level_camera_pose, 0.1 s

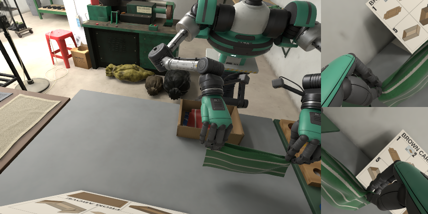R 179 403 320, 0 97 -26, 6 -26 -96, 0, tips 15 38 125, 22 53 126, 4 53 126, -13 47 121, -28 49 109. L 378 402 284, -11 96 -24, 38 26 89, 0, tips 14 -37 124, 21 -49 125, 4 -50 126, -12 -47 122, -28 -49 109. Base. Camera 1357, 3 65 76, 100 -5 0
R545601330500597474506474404000t500500500i500500500m500500500r500500500l500500500 L595600321489596476538526589000t500500500i500500500m500500500r500500500l500500500 B500500500

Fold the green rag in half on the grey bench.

R542600331500596473506473404000t501518493i498489496m500494497l500501500 L592600322488596474537528588000t502485495i500509497m500504498
